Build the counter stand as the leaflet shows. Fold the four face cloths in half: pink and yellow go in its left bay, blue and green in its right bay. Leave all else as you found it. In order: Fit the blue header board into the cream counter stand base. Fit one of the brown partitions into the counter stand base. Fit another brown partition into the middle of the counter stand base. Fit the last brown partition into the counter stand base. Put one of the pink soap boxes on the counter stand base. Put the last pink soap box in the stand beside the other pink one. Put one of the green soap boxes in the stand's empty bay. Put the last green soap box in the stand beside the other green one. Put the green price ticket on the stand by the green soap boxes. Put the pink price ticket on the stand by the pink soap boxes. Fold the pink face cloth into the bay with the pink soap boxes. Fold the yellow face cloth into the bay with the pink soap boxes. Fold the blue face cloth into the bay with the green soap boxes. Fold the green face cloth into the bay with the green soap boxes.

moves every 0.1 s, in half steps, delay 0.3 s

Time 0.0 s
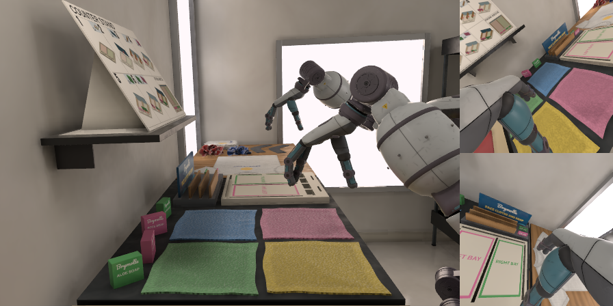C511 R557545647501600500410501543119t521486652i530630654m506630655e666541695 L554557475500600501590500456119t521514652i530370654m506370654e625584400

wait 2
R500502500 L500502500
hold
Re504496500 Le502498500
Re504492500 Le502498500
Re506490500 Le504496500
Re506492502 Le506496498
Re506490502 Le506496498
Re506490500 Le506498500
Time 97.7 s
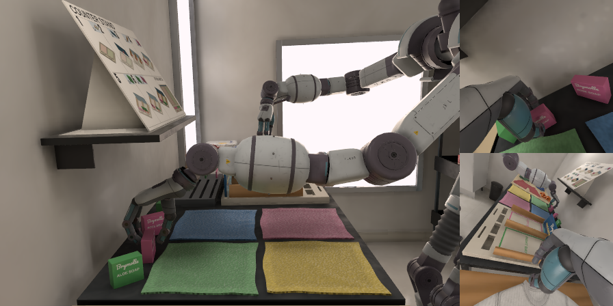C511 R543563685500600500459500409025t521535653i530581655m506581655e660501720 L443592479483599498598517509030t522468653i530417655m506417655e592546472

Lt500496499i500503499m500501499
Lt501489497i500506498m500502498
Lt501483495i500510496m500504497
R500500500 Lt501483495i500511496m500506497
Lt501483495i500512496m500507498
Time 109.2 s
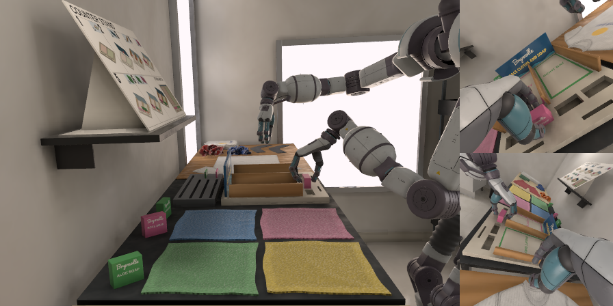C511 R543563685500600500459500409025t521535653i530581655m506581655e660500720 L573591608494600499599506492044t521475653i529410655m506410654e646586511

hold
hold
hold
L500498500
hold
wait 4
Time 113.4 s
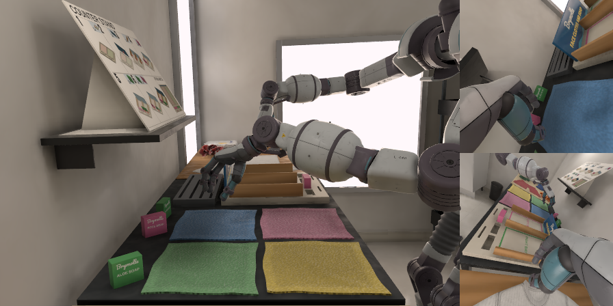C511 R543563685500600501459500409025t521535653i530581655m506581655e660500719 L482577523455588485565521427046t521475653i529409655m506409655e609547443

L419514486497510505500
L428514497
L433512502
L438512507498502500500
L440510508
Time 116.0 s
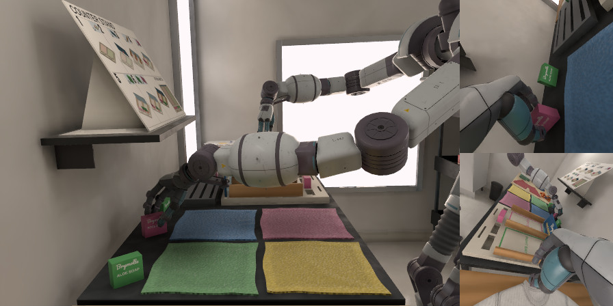C511 R543563685500600500459500409025t521535653i530581655m506581655e660500719 L441593517449585487555520419046t521475653i529409655m506409655e587535465

hold
Lt500498500i500503500m500502500
Lt500495500i500506500m500505500
Lm500505500
Lt500496500i500506500m500505500
Lt500497500i500506500m500505500
Lt500497500i500506500m500505500
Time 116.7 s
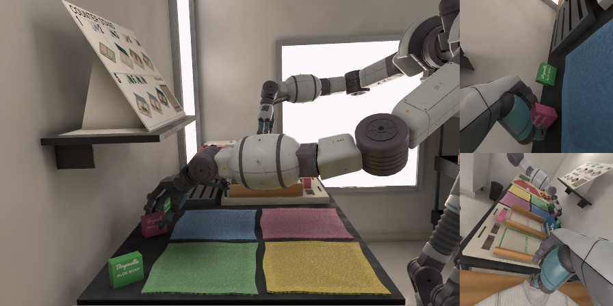C511 R543563685500600500459500409025t521535653i530581655m506581655e660500719 L441594517449585487555520419039t522472653i529413655m506412655e587535465

Lt500497500i500506500m500506500
Lt500496500i500506500m500505500
Lt500496500i500507500m500506500
Lt500501500i500501499m500506499
Lt500496499i500504498m500501499
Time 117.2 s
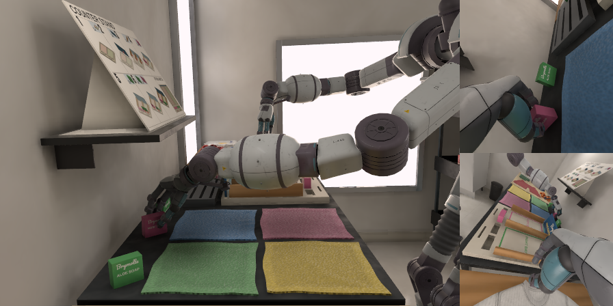C511 R543563685500600500459500409025t521535653i530581655m506581655e660500719 L441594517449585487555520419026t522468653i529422655m506420655e587535466

L500502500t501488497i500507497m500501498
Lt501481495i500511497m500503498
Lt501481495i500512496m500505498
hold
Lt502483496
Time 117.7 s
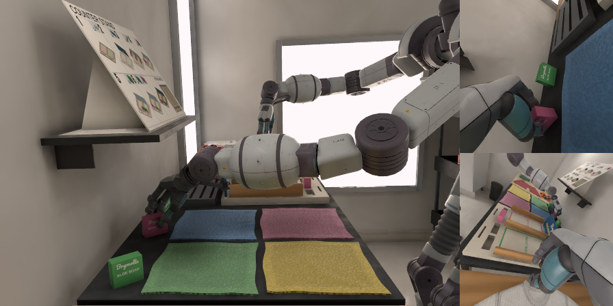C511 R543563685500600500459500409025t521535653i530581655m506581655e660500719 L441594517449585487555520419023t522467653i529424654m506423654e587535466

hold
hold
L500492500
L502484500
L508470498
L520464498e511496463
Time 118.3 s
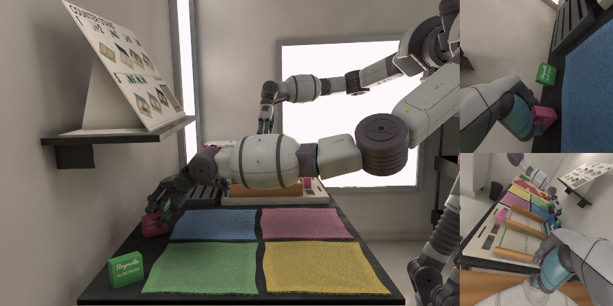C511 R543563685500600500459500409025t521535653i530581655m506581655e660500719 L441594517449585487555520419022t521466653i530424654m506423654e587535465

L544464495
L566470494
L578472494502498500500
L582474499502496500500
L586476509500492498500
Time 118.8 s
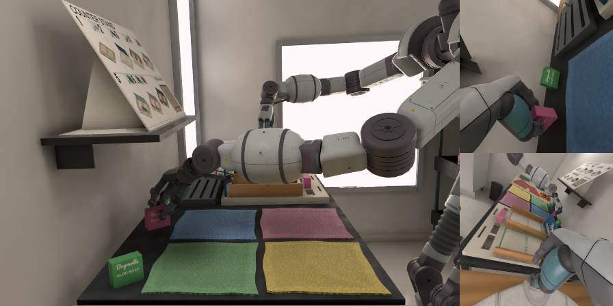C511 R543563685500600500459500409025t521535653i530581655m506581655e660500720 L447586517449585486555520419022t522466653i530424654m506423654e592536455

L590478520500486498500
L593480532499478496500
L595482541497470496500
L594478548497466496500
L594480550497466496500
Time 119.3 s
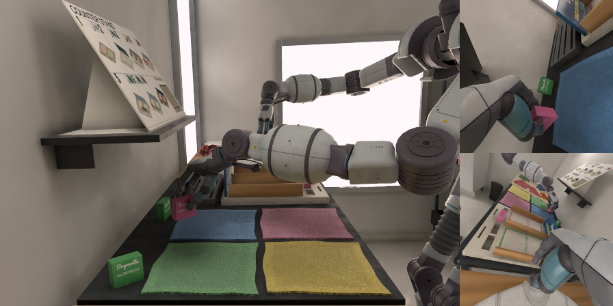C511 R543563685500600500459500409025t521535653i530581655m506581655e660500720 L469580519450585483560520423022t522466653i530425654m506423654e606545444

L594480548497466496500
L594482550497466495500
L594480550497464495500
L594480550495464495500
L594482550495464495500e505534564
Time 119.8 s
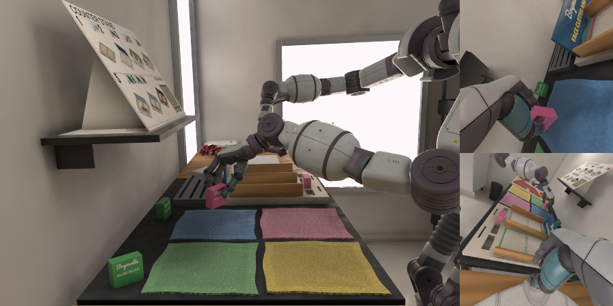C511 R543563685500600500459500409025t521535653i530581655m506581655e660500720 L493576529459586470580517442022t522466653i530425654m506423654e614558453

L594482550495466495500
L594482550495466495500
L595482552497466495500
L593484554497468495500
L591484554497472495500e498518580
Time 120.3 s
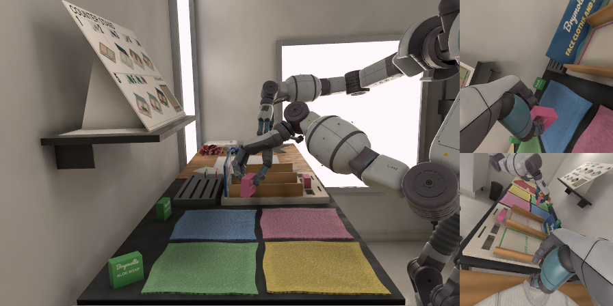C511 R543563685500600500460500409025t521535653i530581655m506581655e660500720 L517571541473587458594513467022t522466653i530425654m506423654e617567468

L586490560495478495500e497514574
L579492563495484497500
L574498568497490496500e526526586
L570500571e557542605
L571502573e575546613
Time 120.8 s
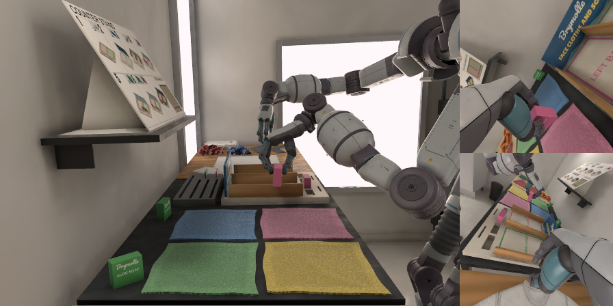C511 R543563685500600500459500409025t521535653i530581655m506581655e660500720 L540567554486587452599510489022t522466653i530425654m506423654e618572486

L571502573e578538606
L568498571e572526597
L566502572e568518590
L566506570e564514581
L563506566e558510570
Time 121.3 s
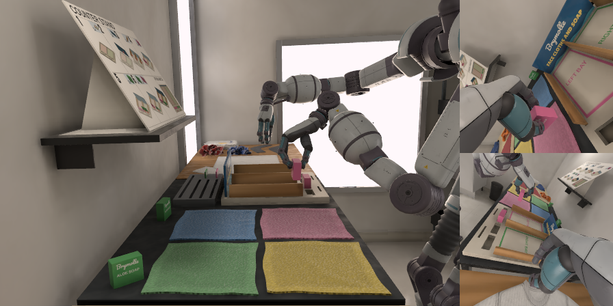C511 R543563685500600500460500409025t521535653i530581655m506581655e660500720 L558567571488587451599509492022t522466653i530425654m506423654e635582511

L548520553e539506539
L533538538e516504507
L512548518e494502479
L501550504e483500467
L496544499e476498464
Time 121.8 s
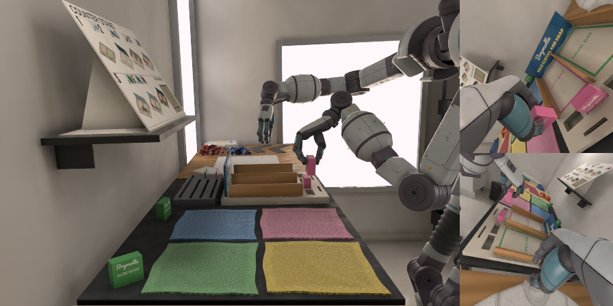C511 R543563686500600500460500409025t521535653i530581655m506581655e660500720 L573570587488586451599509492022t522466653i530425654m506423654e647584524

L496536501e477496468
L498526500e483498479
L498516500e489498488
hold
hold
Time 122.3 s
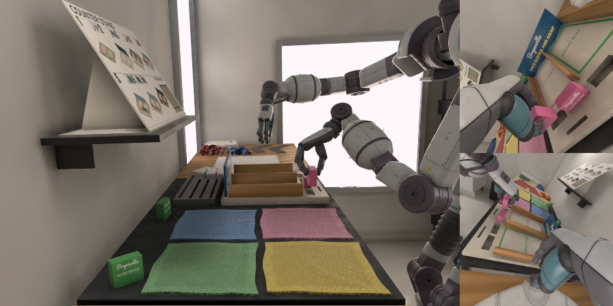C511 R543563685500600501460500409025t521535653i530581655m506581655e660500720 L573581588488586451599509492022t522466653i530425654m506423654e642584516

hold
hold
L500500500
hold
hold
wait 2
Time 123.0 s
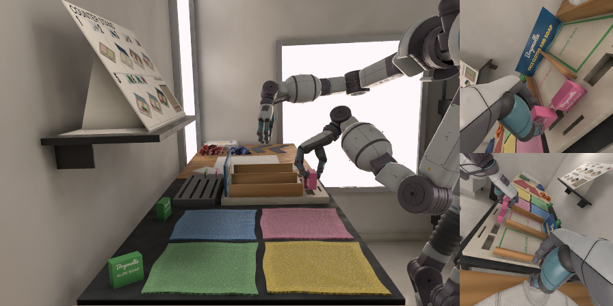C511 R543563685500600500459500409025t521535653i530581655m506581655e660500720 L573582588489586451599509492022t522466653i530425654m506423654e641584516

L498502500
L498504500500498498500
L496508503
L495510503499498496500
L495512503
L494510501499498496500
L496510501499498496500
L496508501
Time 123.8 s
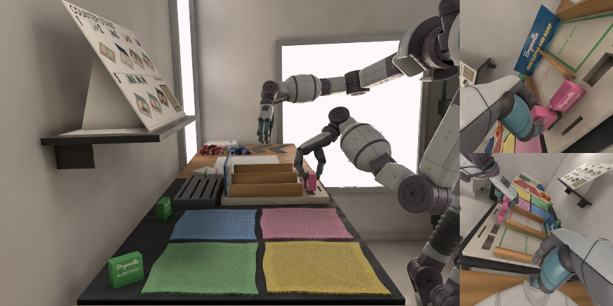C511 R543563685500600500459500409025t521535653i530581655m506581655e660500720 L572584588491586450600506493022t522466653i530425654m506423654e642584517

L496506503500500498500t503482496i499512497m501504499
L498504502
hold
hold
hold
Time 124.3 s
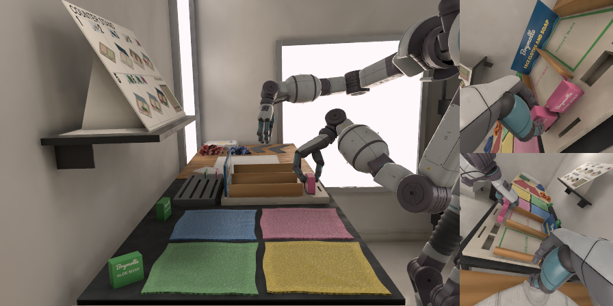C511 R543563685500600500459500409025t521535653i530581655m506581655e660500720 L571587589494586450600504494022t522465653i529424655m506423654e642584518

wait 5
L500500500500502500500e487496488
L500502500502506500500e483496479
L500504498e488498480
L500506498502504500500e500502490
L500504500e501502496
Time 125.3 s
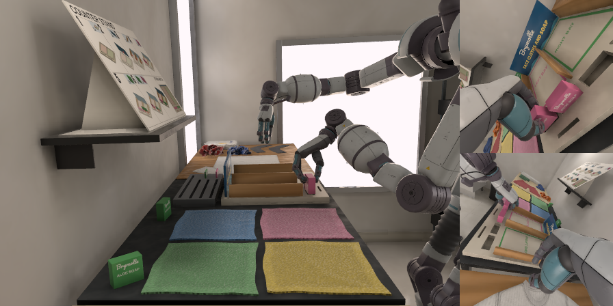C511 R543563685500600500459500409025t521535653i530581655m506581655e660500720 L571587589493586450600504492022t522465653i529424655m506423655e640583516

L500504500
L502506500t501483495m500505498
L500506500
L500506500
L500504500
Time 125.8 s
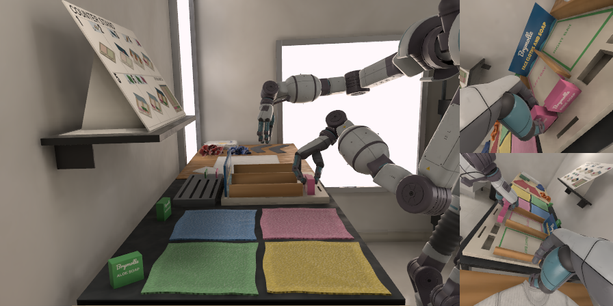C511 R543563685500600500459500409025t521535653i530581655m506581655e660500720 L571588589492587451599504491022t522465653i529424655m506423655e640583514

hold
hold
L500500500
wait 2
L500504500
L500510500
L500512500
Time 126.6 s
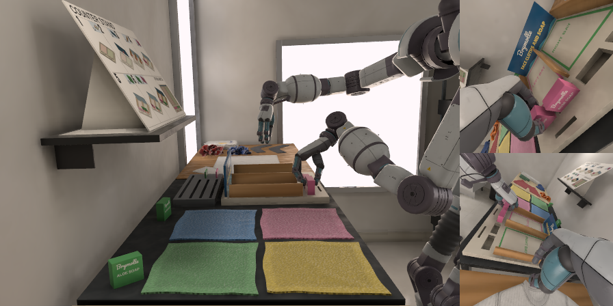C511 R543563685500600500459500409025t521535653i530581655m506581655e660500720 L571589589492587451599504491022t522465653i529424655m506423655e640584514

L500512500
L500510500
L500512500
hold
hold
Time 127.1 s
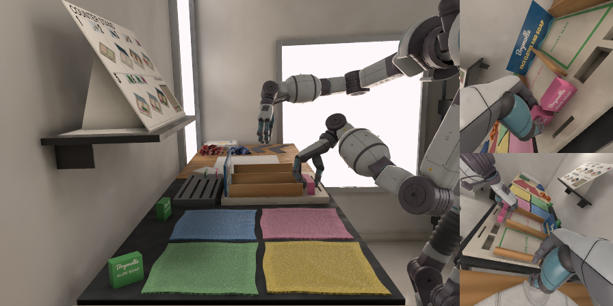C511 R543563685500600500459500409025t521535653i530581655m506581655e660500720 L571592589492587451599504491022t522465653i529424655m506423655e641584513

hold
Lt501491498i500507498m500502499
Lt501500500i500501500m500501500
Lt500501500i500499500m500499500
hold
Lt500501500i500499500m500499500
Li500499500m500498500
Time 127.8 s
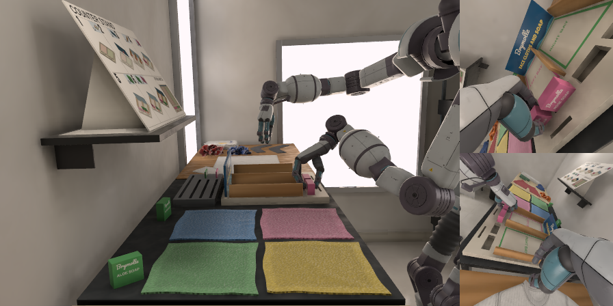C511 R543563685500600500459500409025t521535653i530581655m506581655e660501720 L571593589492587451599504491024t521467653i529423656m506422655e642584513

Lt500505500i500495500m500495500
Lt500508500i500489499m500491500
Lt500509500i501488499m500490500
Lt500505500
Lt500501500
Lt500498500
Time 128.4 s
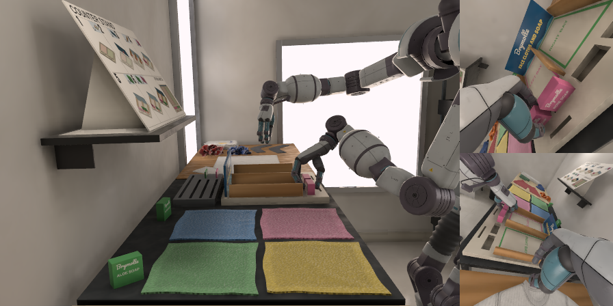C511 R543563685500600500459500409025t521535653i530581655m506581655e660500720 L571593589492587451599504491039t521474653i529414655m506414655e642584513

hold
Lt500499500
L500498500
hold
hold
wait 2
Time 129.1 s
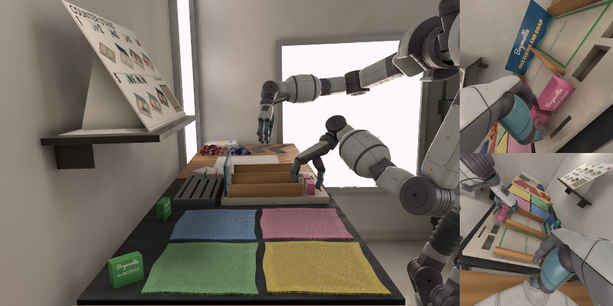C511 R543563685500600500459500409025t521535653i530581655m506581655e660500720 L571593589492587451599504491046t521475653i530408654m506409655e642584513

hold
L500490500500500502500
L500480500
L500466500501500504500
L498458498501502504500
L493450487501504504500
L484450473503506504500e474492475
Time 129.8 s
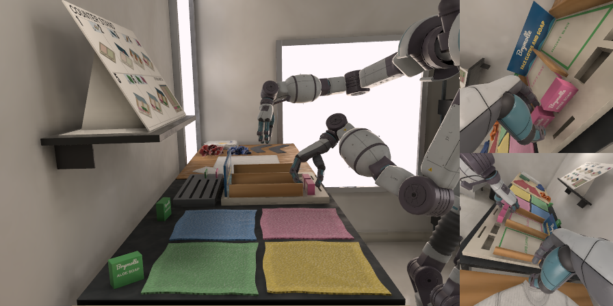C511 R543563685500600500459500409025t521535653i530581655m506581655e660500720 L571588589490587451599506491046t521475653i530408654m506409655e641584514

L472462445501508506500e476494444
L459474421501510506500e481496418
L452486406501512504500e488496404
L451486404500512502500e490494402
L452486406498514502500e493490401
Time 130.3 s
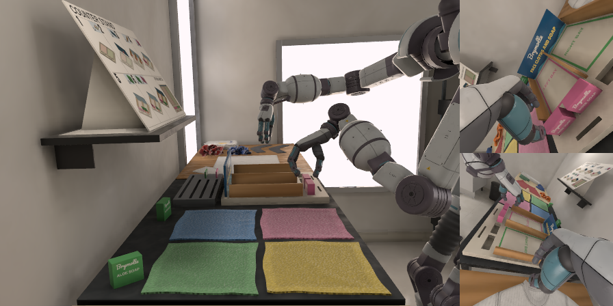C511 R543563686500600500459500409025t521535653i530581655m506581655e660500720 L566579579484587453598510485046t521475653i530408654m506409655e636583504

L452486406499514504500e497486398
L452486406501512504500e499482396
L453488404501512504500
L452486406501514504500
L452486406501514504500
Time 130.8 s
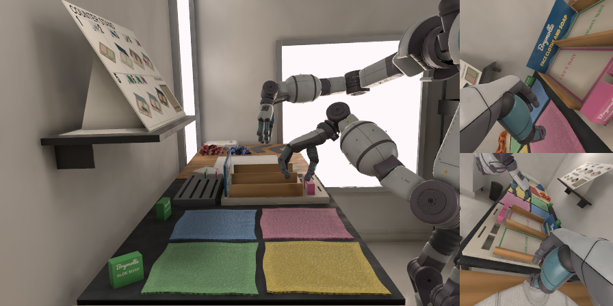C511 R543563685500600500459500409025t521535653i530581655m506581655e660500720 L553575555476586456596513473046t521475653i530408654m506409655e634580479

L450486406501514504500e507466398
L448490407501512504500e507460398
L442494410499514504500
L439498415501514504500
L434506418500516502500
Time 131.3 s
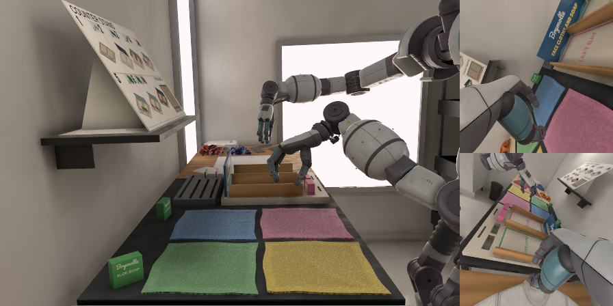C511 R543563685500600500459500409025t521535653i530581655m506581655e660500720 L540572532468586459591516462046t521475653i530408654m506409655e636572454

L428510421500516502500
L424510422500516502500
L425512424500516502500e499450437
L425512424500516502500e495450440
L425512424501516504500e495450446
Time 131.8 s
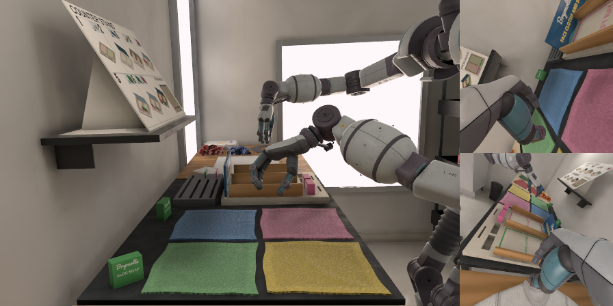C511 R543563685500600500459500409025t521535653i530581655m506581655e660500720 L523573512462585464585517451046t521475653i530408654m506409655e637561434

L427514423500516502500
L425512424500516502500
L427514423500516502500
L425514426500516502500
L425514426500516502500
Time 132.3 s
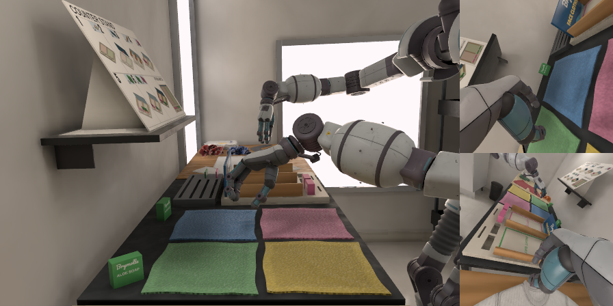C511 R543563685500600500459500409025t521535653i530581655m506581655e660500720 L502575491455584469577519439046t521475653i530408654m506409655e634548422

L425514426500516502500
L425516426500516502500
L425514426500516502500
L425514426500518502500
L425514426500516502500
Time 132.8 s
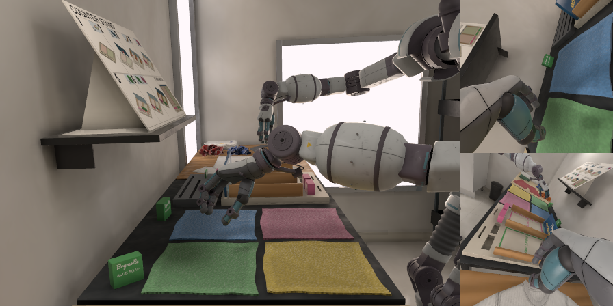C511 R543563685500600501459500409025t521535653i530581655m506581655e660500720 L485578474451583475569520430046t521475653i530408654m506409655e628536416

L426514432500514502500
L427514444500512500500
L429512456500510500500
L430510468500506500500
L436512479
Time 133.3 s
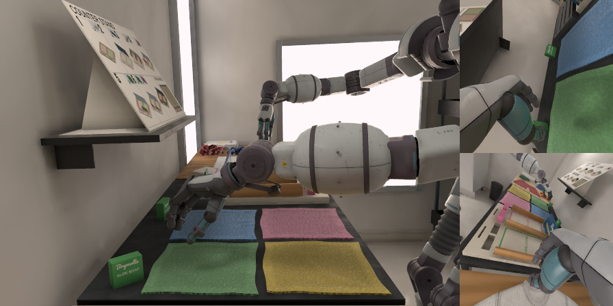C511 R543563685500600501460501409025t521535653i530581655m506581655e660500720 L466581457447582481559521422046t521475653i530408654m506409655e616527417

L438508487498502500500
L441508490
L443508494
L450508494
L456508495
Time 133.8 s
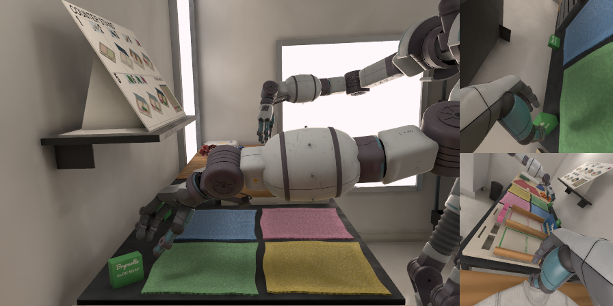C511 R543563685500600501459501409025t521535653i530581655m506581655e660500720 L449583451446582483556521420046t521475653i530408654m506409655e602527431

L469506496
L482504500
L492500500
hold
hold
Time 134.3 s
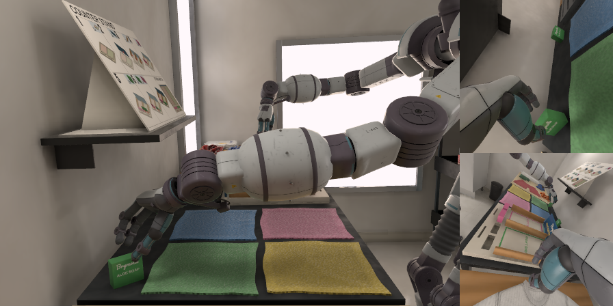C511 R543563685500600501460500409025t521535653i530581655m506581655e660500720 L439585449446582483556521420046t521475653i530408654m506409655e591525443

hold
L500502500
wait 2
L500506500
L500512498
L500520498
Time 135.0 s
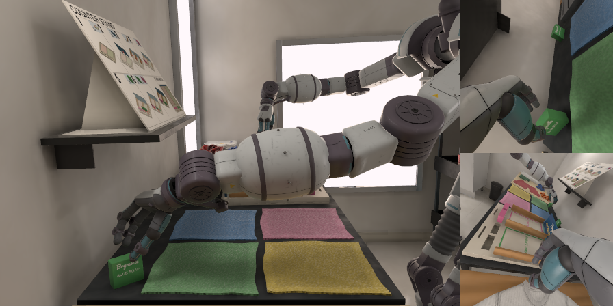C511 R543563685500600500459500409025t521535653i530581655m506581655e660500720 L439585449446582482557520420046t521475653i530408654m506409655e591525444

L500522500
L500526500
L502526498
L500524498
L500520498
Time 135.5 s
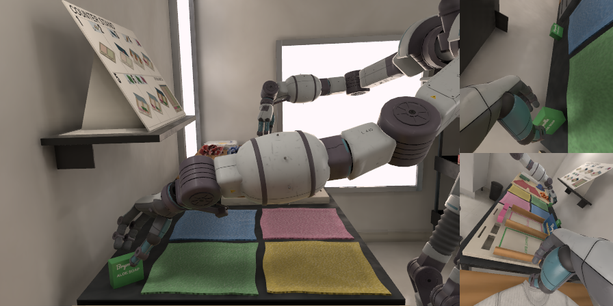C511 R543563685500600500459500409025t521535653i530581655m506581655e660500720 L439589449446582483557520420046t521475653i530408654m506409655e590526447

L498514500
L500508498
L500504500
hold
hold
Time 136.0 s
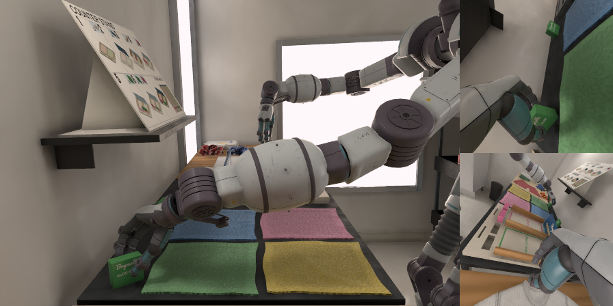C511 R543563685500600500459500409025t521535653i530581655m506581655e660500720 L439594449446582483557520420046t521475653i530408654m506409655e588527450

hold
Lt500498500i500501500m500502500
Lt500495500i500505500m500505500
Lm500505500
Lt500496500i500505500m500505500
Lt500496500i500505500m500505500
Li500505500m500505500
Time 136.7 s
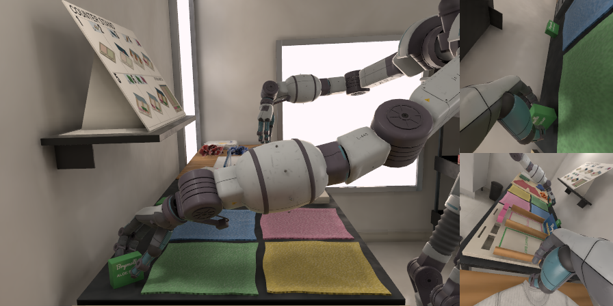C511 R543563685500600500459500409025t521535653i530581655m506581655e660500720 L439594449446582482557520420040t521472653i530411655m506413655e588527450

Lt500496500i500505500m500505500
Lt500496500i500505500m500506500
Lt500496500i500505500m500506500
Lt500501500i500505500m500500499
Li500505500m500499499
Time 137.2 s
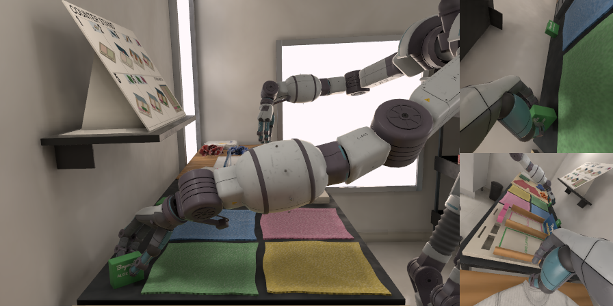C511 R543563685500600500459500409025t521535653i530581655m506581655e660500720 L439594449446582482557520420027t522467653i530419655m506420655e588527450

Lt500494499i500502499m500504499
Lt501486497i500505498m500506499
Lt502480495i500509497m500508498
Lt502480495i500510497
hold
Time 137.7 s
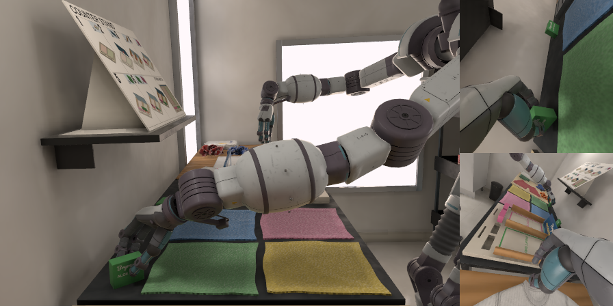C511 R543563685500600500459500409025t521535653i530581655m506581655e660500720 L439594449446582482557520420024t521467653i530423655m506422655e588527450

Lm500508497
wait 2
L500492500
L502484500
L510472498
L520464498
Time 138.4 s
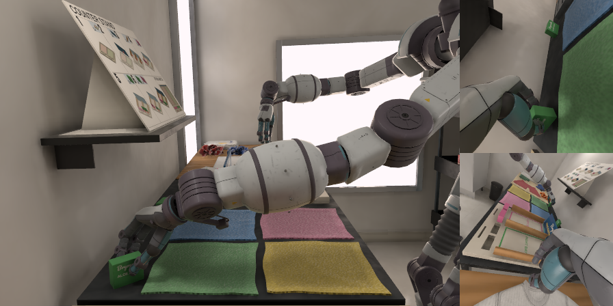C511 R543563685500600500459500409025t521535653i530581655m506581655e660500720 L439594449446582482557520420022t522465653i530423654m505423655e588527449

L545462499e557504421
L566468500e575504402
L580474503e585502400
L584476513502498502500e583496409
L583474527502494502500e577488418
